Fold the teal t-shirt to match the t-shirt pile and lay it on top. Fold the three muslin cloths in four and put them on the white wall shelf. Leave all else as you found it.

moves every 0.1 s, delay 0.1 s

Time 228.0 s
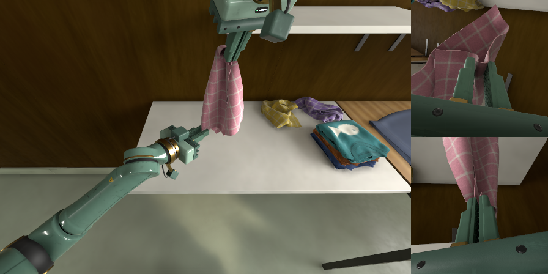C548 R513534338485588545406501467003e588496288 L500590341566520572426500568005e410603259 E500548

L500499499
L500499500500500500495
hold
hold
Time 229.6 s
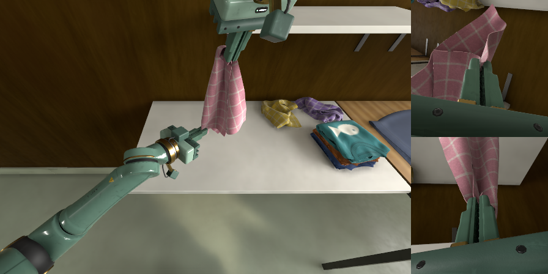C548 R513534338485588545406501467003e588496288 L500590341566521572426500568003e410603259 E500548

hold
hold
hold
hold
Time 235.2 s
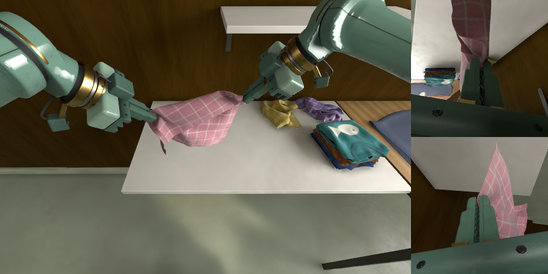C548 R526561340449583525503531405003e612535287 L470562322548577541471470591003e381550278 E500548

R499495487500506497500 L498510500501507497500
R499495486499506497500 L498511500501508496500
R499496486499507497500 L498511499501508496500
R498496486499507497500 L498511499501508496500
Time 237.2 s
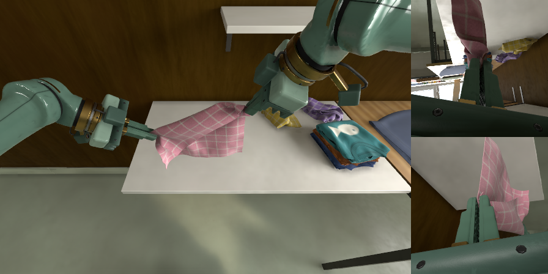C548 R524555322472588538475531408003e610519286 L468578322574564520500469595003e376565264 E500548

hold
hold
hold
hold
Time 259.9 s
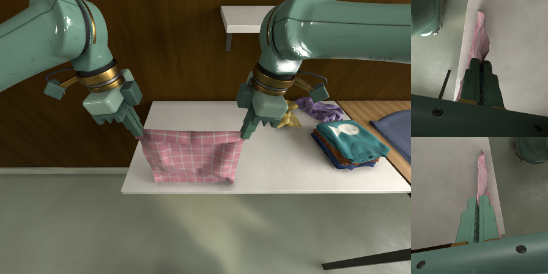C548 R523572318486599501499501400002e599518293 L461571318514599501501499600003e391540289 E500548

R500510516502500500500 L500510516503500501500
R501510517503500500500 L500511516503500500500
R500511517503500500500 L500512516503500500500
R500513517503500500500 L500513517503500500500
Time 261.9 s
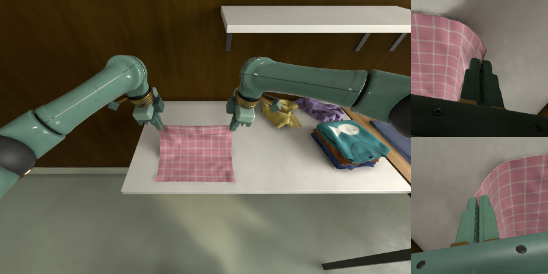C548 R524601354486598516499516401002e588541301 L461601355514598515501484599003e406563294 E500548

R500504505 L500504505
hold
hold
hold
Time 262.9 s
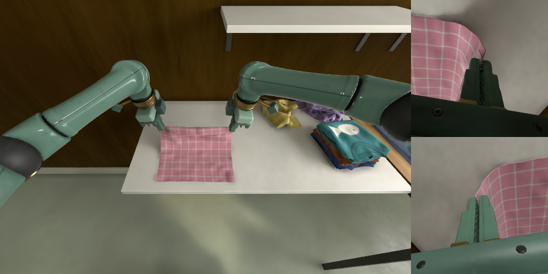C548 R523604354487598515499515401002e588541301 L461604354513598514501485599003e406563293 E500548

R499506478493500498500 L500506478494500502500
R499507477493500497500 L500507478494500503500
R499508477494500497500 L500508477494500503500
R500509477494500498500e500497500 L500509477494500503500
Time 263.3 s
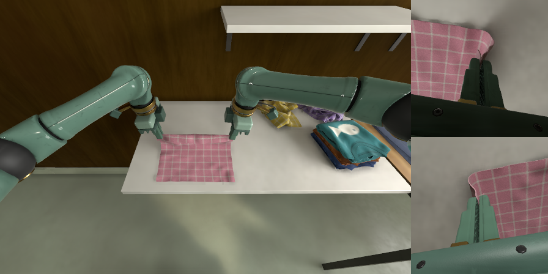C548 R523606345491599506499506400002e588541301 L461607345509599506501494600003e404563292 E500548

R501510477494500498500e500498500 L500510477493500502500
R500510478494500497500 L500510478493500502500
R500511480495500497500 L499511480495500502500
R499511481497500498500 L499512482497500503500
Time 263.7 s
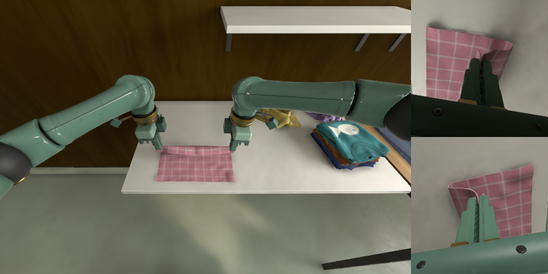C548 R523611336494600498499498400002e588542301 L461611336506600497501503600003e402564291 E500548

R500512482498500498500 L500512482
R500513482498500498500 L501512483498500502500
R500514484498500498500 L500514484498500502500
R500513486498500498500 L500514486498500502500
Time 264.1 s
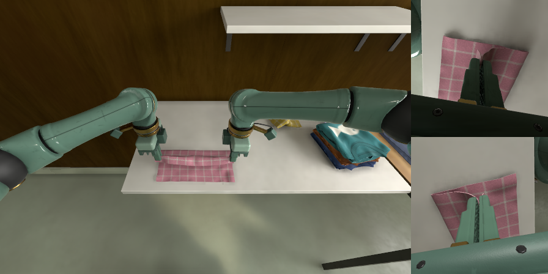C548 R523617329497600495499495400002e588544301 L461617329502600495501505600003e401567289 E500548

R500511488 L500511488499501502500
R499508491499500499500 L500508491
R500504495 L500504496499500501500
hold
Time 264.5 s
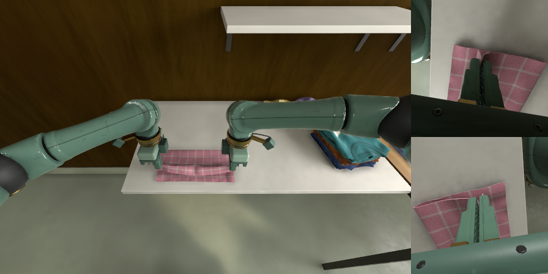C548 R523621325499600494499494400002e588545301 L461621325500600494501506600003e401568288 E500548

R500500500
L500499499
hold
hold
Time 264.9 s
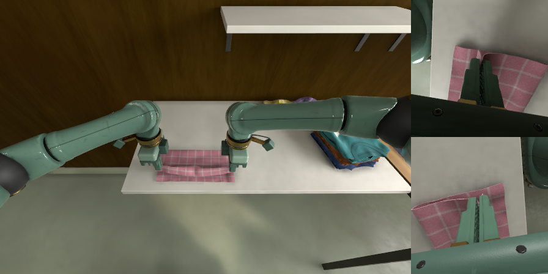C548 R523621324499600493499493400002e587546301 L461621325500600493501507600003e401568288 E500548

hold
R500501499 L501501499501500500500
R500503499501499499500 L502502499502500500500
R500505499502499499500 L502504499502500500500
R500506499502500500500 L502506499503500500500
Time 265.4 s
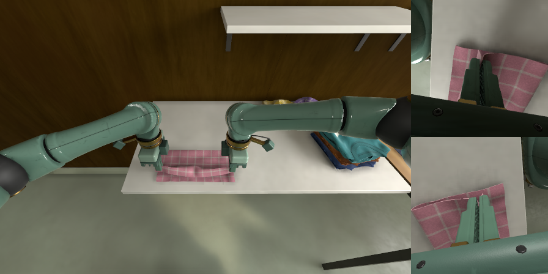C548 R523622324500600494499494400002e587546301 L461622325500600494501506600003e401569288 E500548

R500506500502500500500 L502507499503500500500e501509495
R500506501503500500500 L501506501503500500500
R500506502503500500500 L501506502503500500500
R500506503502500500500 L500506503
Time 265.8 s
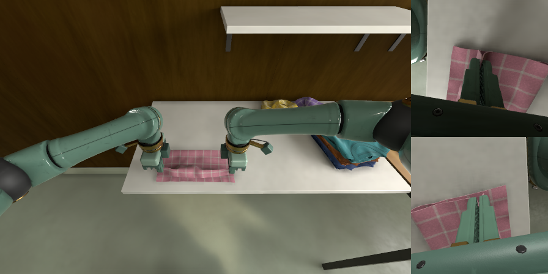C548 R523625325500600498499498400002e587548301 L462625325500600498501502600003e401572286 E500548

R500505504502500500500 L500504504502500500500
R500503503 L500503504
R500501502
hold
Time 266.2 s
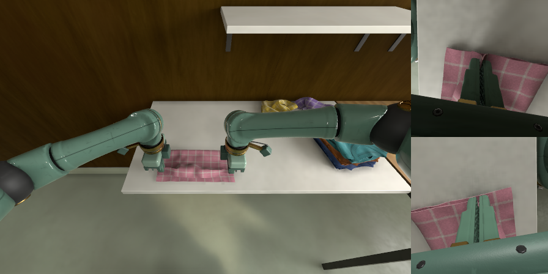C548 R523627326500600500499500400002e587549301 L462627327500600500501500600003e402573286 E500548

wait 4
R500500499
R500501499 L500501499
hold
R500501499500500500510 L500501499500500500510
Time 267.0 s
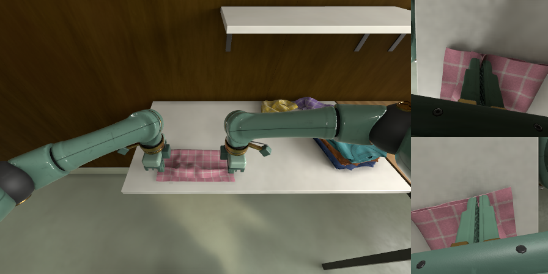C548 R523627326500600500499500400002e586549301 L462627327500600500501500600003e402574286 E500548

R500500498500500500507 L500500499500501500507
R500500497 L500500497
R501500496500500500505 L500499496500500500505
R500501496500500500511 L500499496500500500511
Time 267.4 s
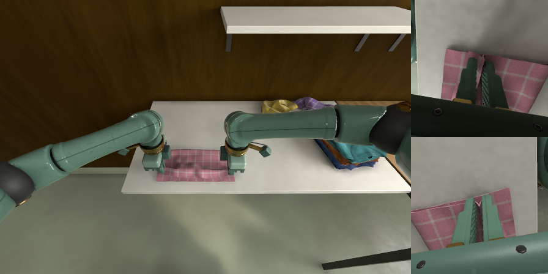C548 R523628326500600500499500400012e587549300 L462628326500600500501500600009e402574286 E500548

R500501496 L500499496
R500501496500500500506 L500499496500500500506
R500500496 L500499497
R500501496500500500506 L500500497500500500505
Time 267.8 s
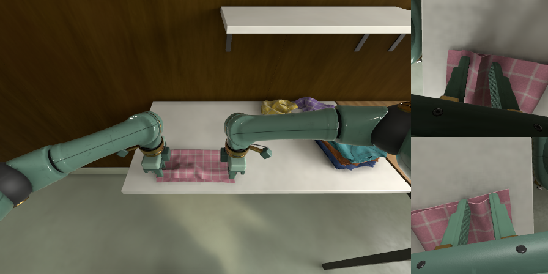C548 R523628324500600500499500400026e587549300 L462627325500600500501500600026e401574285 E500548

R500501496 L500501496
R500501495500500500505 L500502496500500500506
R500501495 L500501496
R500500496 L500501496
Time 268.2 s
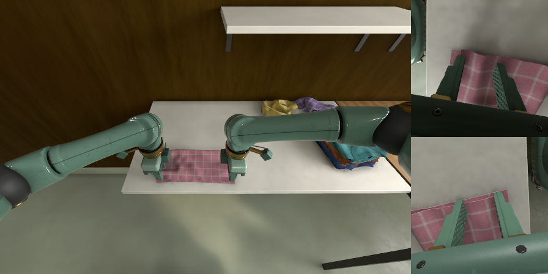C548 R523628323500600500499500400036e588549300 L462628323500600501501499600037e400574285 E500548

hold
R500501498
R500501499
hold
hold
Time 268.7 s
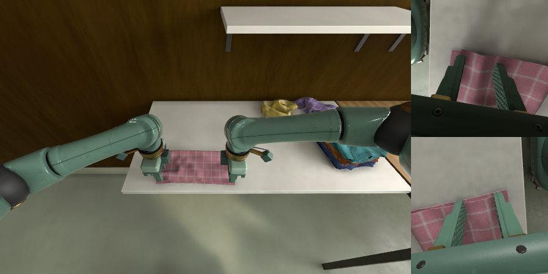C548 R523628322500600500499500400036e588549300 L462628323500600501501499600037e400574285 E500548

R500497499 L500498499
R500493499 L500493499
R500488500 L500488500
R500485500500501500500 L500485500500501500500
R499485500501506502500 L501486501500506499500
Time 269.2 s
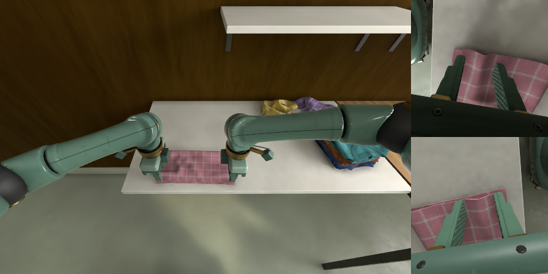C548 R523624322500600500499500400036e589547300 L462624323500600500501500600037e400571286 E500548

R498487499501512503500 L502488503499512498500
R496488498501516504500 L504488507499516497500
R493489496502517505500 L506489510498517497500
R491490496502517506500 L508490513498517497500
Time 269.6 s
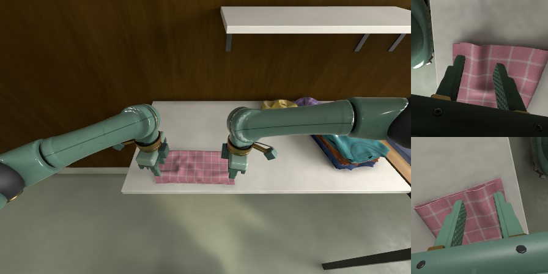C548 R522619322496600502482501402036e591544300 L463619325503600499519500598037e401570287 E500548

R490491496502517505503 L509490515499517497503
R489491495502517505500 L511491517499517496500
R488492495502517505500 L511492517499517497500
R487493495502517505500 L512493517499517497500
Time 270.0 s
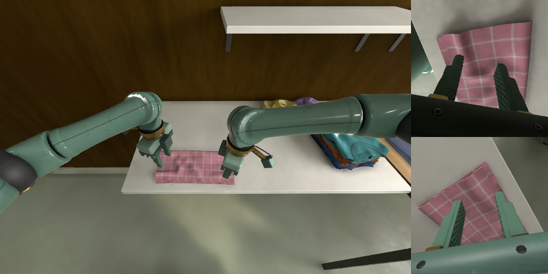C548 R517616320489599508458502409039e591542300 L467616331507600495542501591040e406569291 E500548

R486494496502517505500 L512493517499517497500
R486495497502517505500 L512495514499516497500
R487496497502517505500 L512497512499516497500
R487498498502517504500 L512498509499517497500
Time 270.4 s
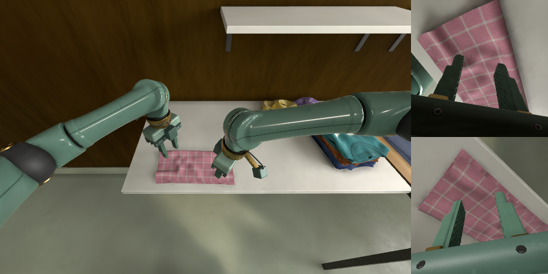C548 R512613318485598514437501423039e589541300 L472614338509599491563501578040e414568295 E500548

R488499499503517503500 L511499507499517498500
R487500499503517502500 L511500505499517499500
R487502499502517502500 L512501504499518499500
R487503500502518501500 L513503504499518499500e522504504
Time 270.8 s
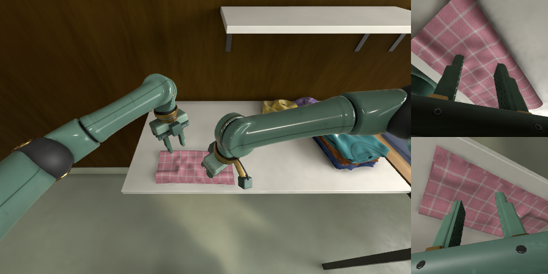C548 R506613318485597521419501441039e583541302 L477614341509599487581500559040e422568298 E500548

R487504500502518501500 L513504504499518500500
R486505500503517501500 L513506503499517500500
R486506500503517501500 L513506503499517499500
R485507500502518501500 L513507503499518499500
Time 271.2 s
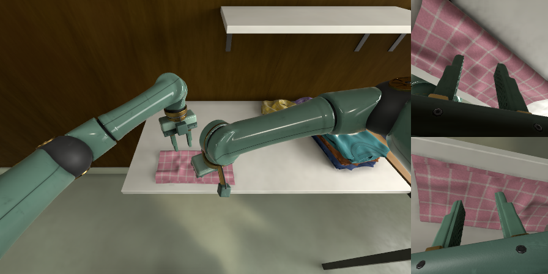C548 R501615318490596527407501463039e574541305 L482616343506598483593501537040e431569299 E500548

R485508501502518501500 L514508503499518499500
R485510501502518501500 L515509502500517500500
R485510502503517501500 L514510500500517500500
R487508502502514501500 L511509500499514500500
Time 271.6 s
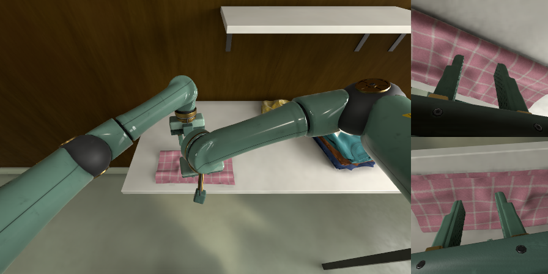C548 R494619319496595532401500488039e563543306 L488619344502598480599500512040e441569299 E500548

R490506501502510501500 L509507500499510500500
R495504500501505500500 L505503500500505500500
hold
hold
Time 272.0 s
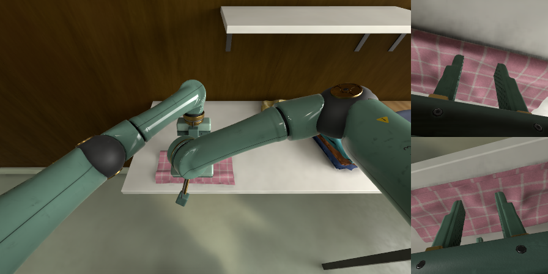C548 R491622320500594534400500501039e558544305 L491622344499598479600500499040e446569299 E500548

R500499499
hold
R500501500 L501501499
R500503500 L501503499
R501505501 L502505500
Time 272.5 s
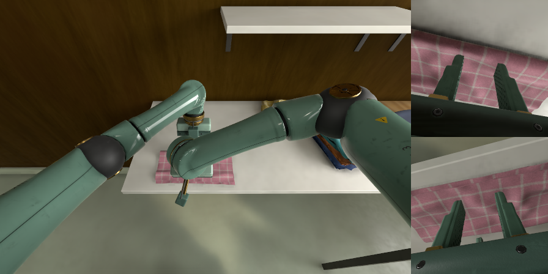C548 R491622320500594534400500501039e558545305 L491622344500598479600500499040e446569299 E500548

R501505501 L502506500
R501506501 L502506499501500499500
R500506501 L501506499
R500505500 L500505499
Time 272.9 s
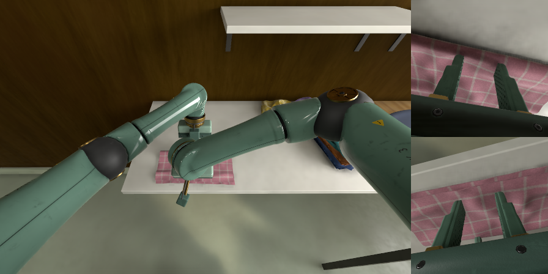C548 R491625320500594534400500501039e558547305 L492625344500598479600499500040e446571298 E500548

R500504500 L501504500
L501502500
hold
hold
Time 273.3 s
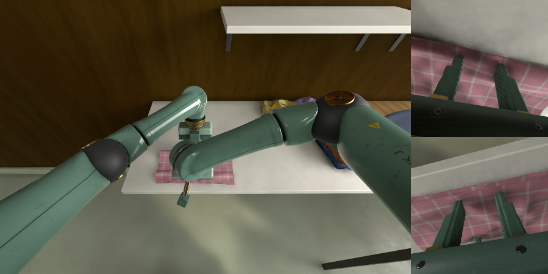C548 R491626320500594534400500500039e558547305 L492627344501598480600499500040e447571298 E500548

hold
L500500499
R500501500 L500502499
R500503501 L500503499
R500504501 L500504499
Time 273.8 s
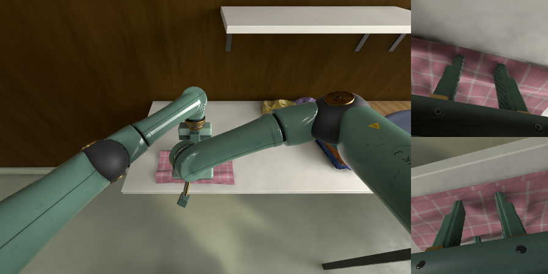C548 R491627321500594534400500500039e558548305 L492627344501598480600499500040e447571298 E500548

R500504500 L500505499
R500504500
L500504499
L500503499
hold
R500503500
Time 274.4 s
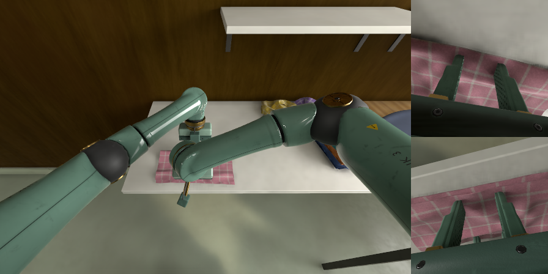C548 R491627321500594534400500500039e558548305 L492627344501598480600499500040e447571298 E500548

hold
hold
R500503500500501500496 L500503499499500500495
hold
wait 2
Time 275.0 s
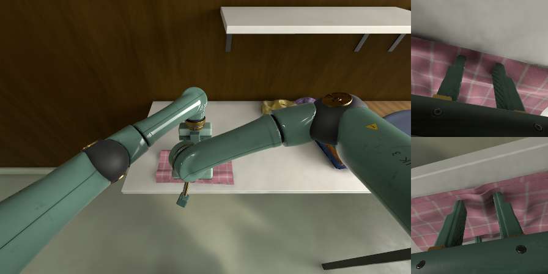C548 R491627321500594535400500501036e558548305 L492627344501598479600499500035e448571298 E500548

R501503500499500500495 L499502499500500500496
hold
L499503499
R501503500500500500500
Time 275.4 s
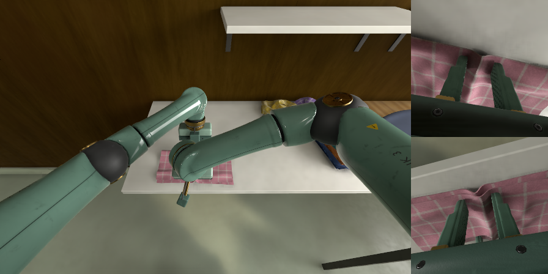C548 R491627321500594534400500501031e558548305 L492627344501598480600499499031e447571298 E500548

R501503500500500500496 L500503499500500501496
hold
hold
R500504500
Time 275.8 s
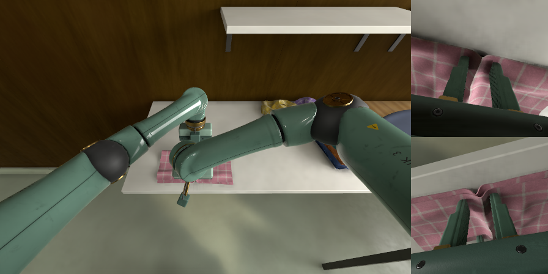C548 R491627321500594534400500501028e558548305 L492627344500598480600500499028e447571298 E500548

R500503500500500500496 L499503500499500500496
hold
hold
R501504500
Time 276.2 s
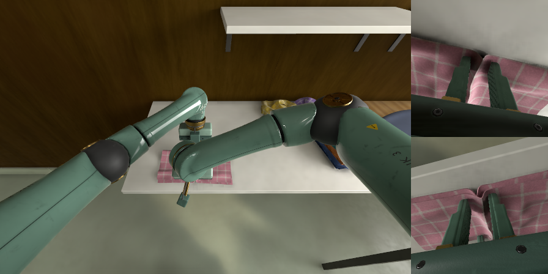C548 R491627321500594535400500501024e558548305 L492627344500598479600499499024e448571298 E500548

R501504500499500500495 L499503499500500500495
hold
hold
R500503499
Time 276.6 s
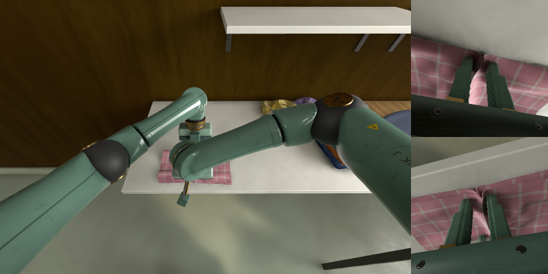C548 R491627321500594534400500501019e558548305 L492627344501598480600499499019e447571298 E500548

R500503499500500500496 L499504500500500500496
hold
R501504500 L499503499
hold
R501504500499500500495 L499503499499500501496
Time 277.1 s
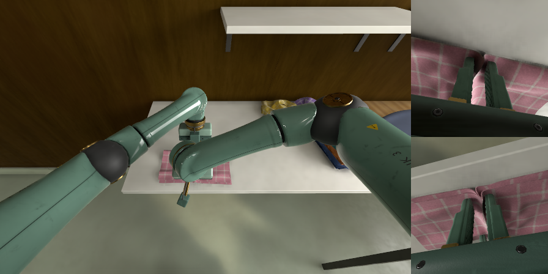C548 R491627321500594534400500501016e558548305 L492627344501598480600499499015e447572298 E500548

hold
R500503499 L500504500500500500500
hold
R500504500500500500497 L499503499500500500496
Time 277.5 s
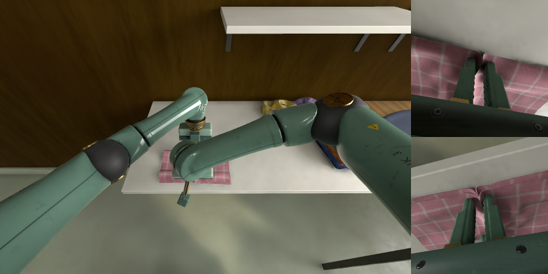C548 R491627321500594534400500501012e558548305 L492627344500598480600499499012e447571298 E500548

R501504500500500500497
hold
R501503500
R501503500500501500497 L500504500499500500497
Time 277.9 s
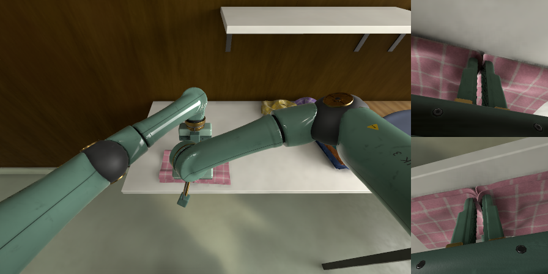C548 R491627321500594534400499500009e558548305 L492627344500598480600499499008e447572298 E500548

R501504500500501500497
L500503499
hold
hold
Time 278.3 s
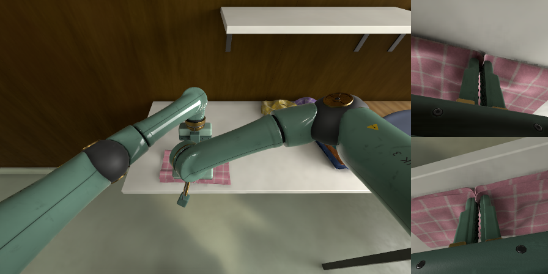C548 R491627321500594535400499501005e558548305 L492627344500598480600499499005e448571298 E500548

L500503499500500500490
R501503499
hold
R500504500
hold
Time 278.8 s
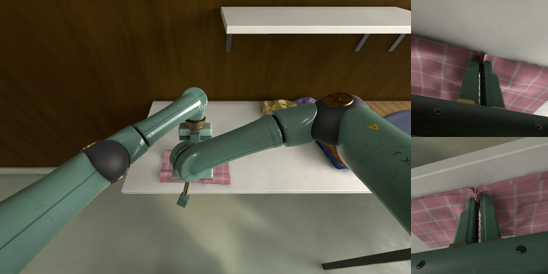C548 R491627321500594535400499501005e558548305 L492627344500598480600499499004e447571298 E500548

hold
R501503500
L500504499
hold
L499503499
R501504500
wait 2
L500504500
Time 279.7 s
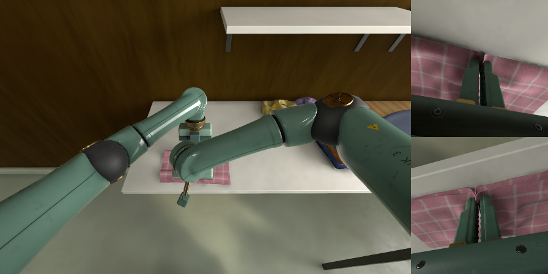C548 R491627321500594535400499501005e558548305 L492627344501598480600499499004e447572298 E500548

hold
R501503500
L500503499
R500504500
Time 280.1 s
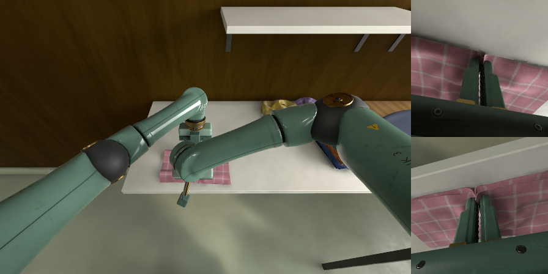C548 R491627321500594535400499501005e558548305 L492627344500598480600499499004e447571298 E500548

hold
hold
hold
R501503499
hold
R501504500
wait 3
L499504499
hold
R501503499
L500503500
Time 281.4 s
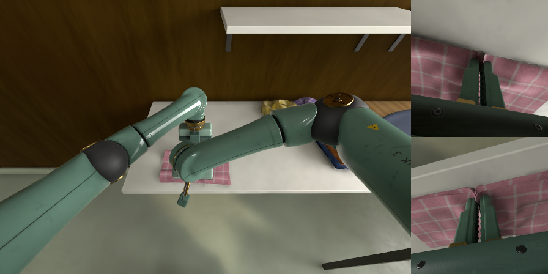C548 R491627321500594535400499501005e558548305 L492627344501598480600499499004e447572298 E500548

R501504500
hold
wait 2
L499504499
hold
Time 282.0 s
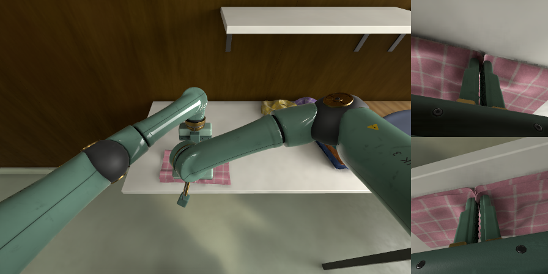C548 R491627321500594535400499501005e558548305 L492627344501598480600499499004e447571298 E500548

L500503499
hold
hold
hold
R501503500
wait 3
R500504500
hold
hold
R501503500 L499504499
hold
hold
R501504500 L500503499
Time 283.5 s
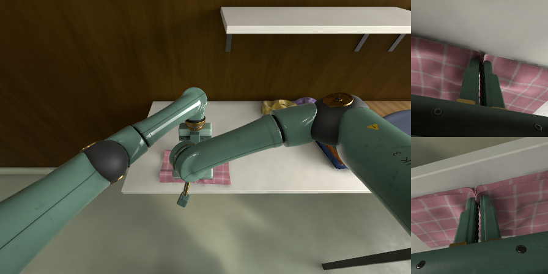C548 R491627321500594535400499501005e558548305 L492627344501598480600499499004e447572298 E500548

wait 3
R501503500 L499502500
R501501500 L499501500
R500498500 L500498499
R500494499 L500493499
R500489499 L500489500
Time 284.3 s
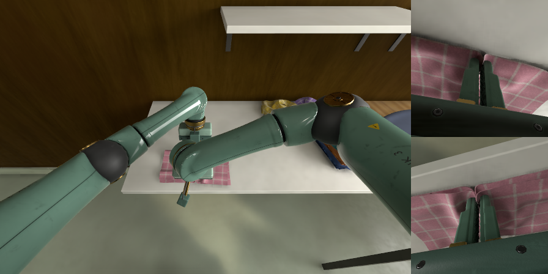C548 R491626321500594534400499501004e559547305 L492626343500598480600499499004e447571298 E500548

R500486499 L500485500
R500483500 L500483499
R500480500 L500480499
R500476500 L500476500
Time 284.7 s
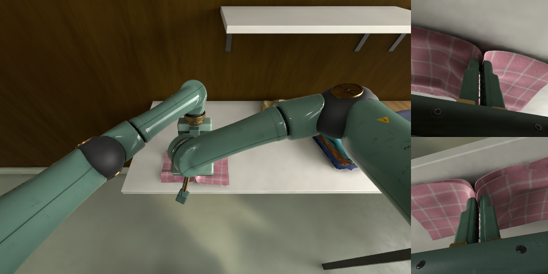C548 R491619321500594534400499501004e559543306 L492620343501598480600499499004e445569299 E500548

R500475500 L500474500
R500478499 L500477499
R500482500 L500483499
R500490500 L500490500
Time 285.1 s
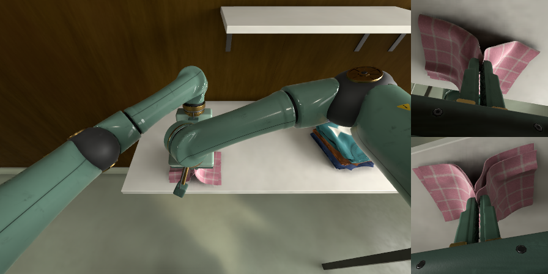C548 R491610321500594535400499501004e560536306 L492610344500598480600499499004e444564301 E500548

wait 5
R500500499
L500500499
hold
hold
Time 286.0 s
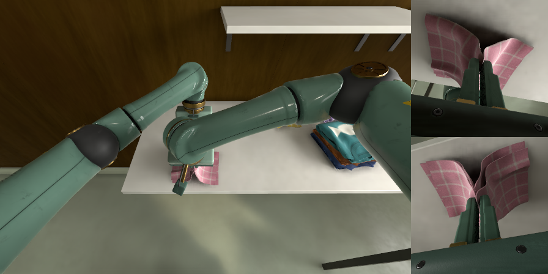C548 R491609321500594534400499501004e560536306 L492610344500598480600499499004e444564301 E500548

hold
R500493499500499500500 L500492500500499500500
R500485499 L500484500
R501476500500499499500 L500476500500499500500
R501472500500498499500 L499471499500498501500
